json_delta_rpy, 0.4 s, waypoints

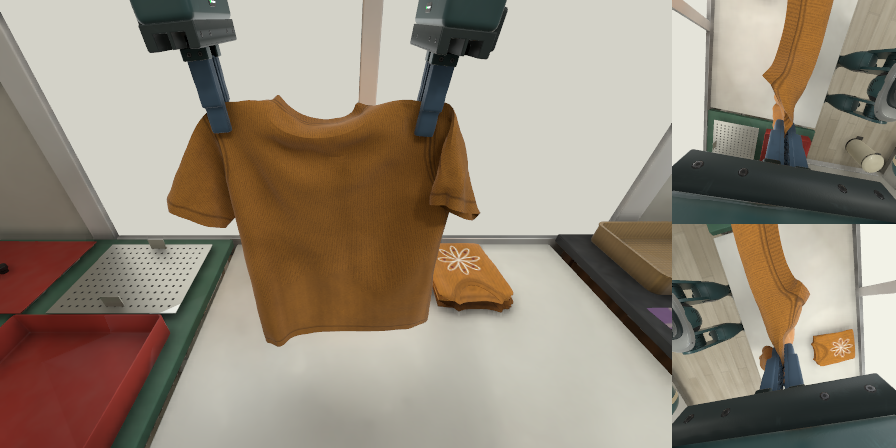R 464 -103 1256, 0 9 -100, 100 0 0, 4. L 463 131 1261, 0 -9 -100, -100 0 0, 3. Base. Head 0 35. Camera 117 0 1357, 82 0 -57, 0 -100 0

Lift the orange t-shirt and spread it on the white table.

{"right": {"position": {"x": 0.0, "y": 0.0, "z": 0.1}, "grip": 0.05}, "left": {"position": {"x": 0.0, "y": 0.1, "z": 0.1}, "grip": 0.05}, "base": {"forward": 0.2, "left": 0.0, "turn_left": 0.0}}
